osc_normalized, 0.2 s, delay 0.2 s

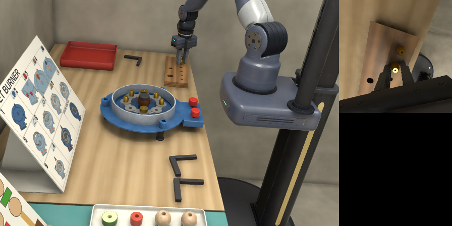R 290 -381 39, 0 0 -100, -85 -52 0, 24. Base. Camera 486 1201 701, -9 -86 -51, -99 4 11

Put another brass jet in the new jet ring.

[0.001, -0.003, 0.009, 0.000, 0.000, 0.000, 1.00, 0.000, 0.000, 0.000]
